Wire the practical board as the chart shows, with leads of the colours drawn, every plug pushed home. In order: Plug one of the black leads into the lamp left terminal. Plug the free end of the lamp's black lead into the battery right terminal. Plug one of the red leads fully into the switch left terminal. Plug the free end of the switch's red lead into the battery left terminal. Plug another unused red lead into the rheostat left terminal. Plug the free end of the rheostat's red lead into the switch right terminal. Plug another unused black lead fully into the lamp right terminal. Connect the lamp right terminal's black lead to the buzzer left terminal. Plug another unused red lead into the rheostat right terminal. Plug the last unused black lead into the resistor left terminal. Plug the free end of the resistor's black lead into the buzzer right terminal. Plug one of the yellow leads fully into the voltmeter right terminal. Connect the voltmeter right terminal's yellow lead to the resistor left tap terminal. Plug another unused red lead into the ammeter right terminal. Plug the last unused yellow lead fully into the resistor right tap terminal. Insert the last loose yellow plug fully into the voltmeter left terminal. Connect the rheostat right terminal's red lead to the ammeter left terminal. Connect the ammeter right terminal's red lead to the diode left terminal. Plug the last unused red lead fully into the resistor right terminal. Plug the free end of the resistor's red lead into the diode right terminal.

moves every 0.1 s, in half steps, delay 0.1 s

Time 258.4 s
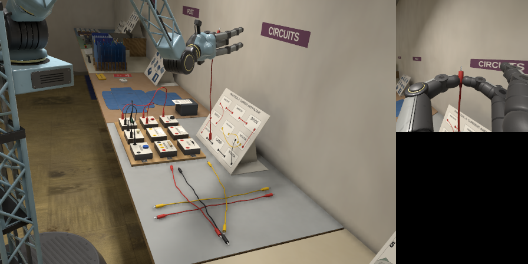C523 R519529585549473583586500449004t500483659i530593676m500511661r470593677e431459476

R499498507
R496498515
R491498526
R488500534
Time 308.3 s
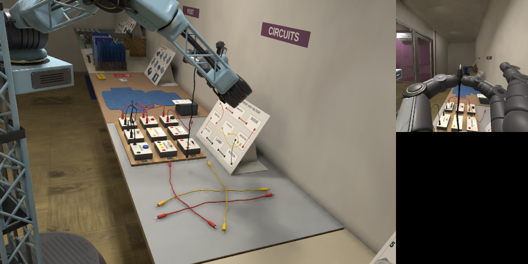C523 R501542556455475586588502547004t500481659i530593677m500508662r470593677e445490468

hold
hold
hold
hold
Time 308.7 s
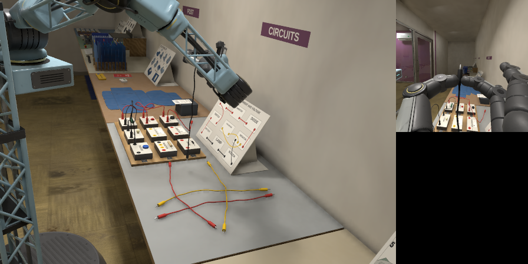C523 R501542556455475586588502547004t500481659i530593677m500508662r470593677e445490468

hold
hold
hold
hold
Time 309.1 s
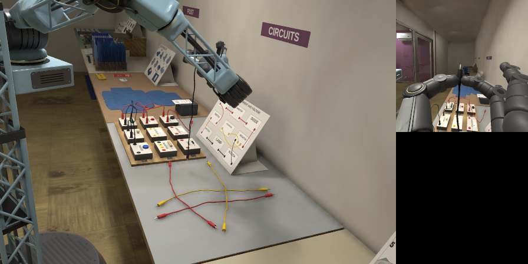C523 R501542556455475586588502547004t500481659i530593677m500508662r470593677e445490468

hold
hold
hold
hold
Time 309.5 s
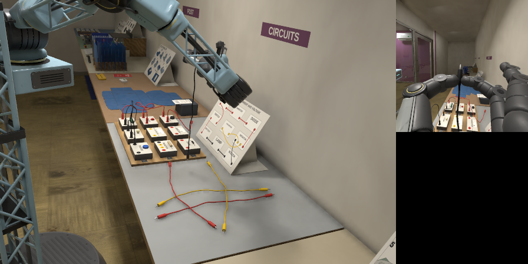C523 R501542556455475586588502547004t500481659i530593677m500508662r470593677e445490468

hold
R504504495
R506510489
R512518479501500498500
R516524472
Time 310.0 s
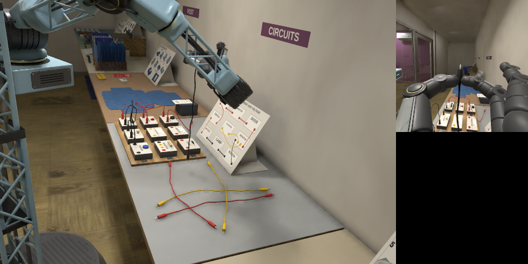C523 R502544554455475586588501547004t500481659i530593677m500508662r470593677e446492467

R519530464501498498500
R518534466501498498500
R511536480
R497536503i500502500m500486491r500502500
